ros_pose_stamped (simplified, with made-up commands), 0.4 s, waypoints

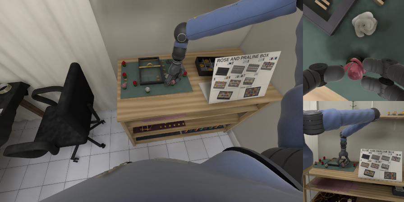R 714 -231 41, -1 0 -100, 56 -83 0, 24, tips 0 -25 159, 15 22 160, -15 22 160. Base. Head -6 57. Camera 127 -13 717, 54 -5 -84, -10 -99 0
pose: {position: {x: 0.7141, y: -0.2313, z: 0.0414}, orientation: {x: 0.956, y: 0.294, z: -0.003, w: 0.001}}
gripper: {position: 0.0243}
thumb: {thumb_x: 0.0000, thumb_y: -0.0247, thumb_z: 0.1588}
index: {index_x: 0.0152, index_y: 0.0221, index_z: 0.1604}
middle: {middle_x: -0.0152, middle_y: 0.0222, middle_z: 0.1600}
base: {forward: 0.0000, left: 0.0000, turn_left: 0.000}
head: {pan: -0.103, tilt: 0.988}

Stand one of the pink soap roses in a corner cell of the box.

pose: {position: {x: 0.7213, y: -0.2407, z: 0.0934}, orientation: {x: 0.964, y: 0.267, z: -0.003, w: -0.003}}
gripper: {position: 0.0097}
thumb: {thumb_x: 0.0000, thumb_y: -0.0209, thumb_z: 0.1575}
index: {index_x: 0.0152, index_y: 0.0184, index_z: 0.1593}
middle: {middle_x: -0.0152, middle_y: 0.0195, middle_z: 0.1591}
head: {pan: -0.101, tilt: 0.988}
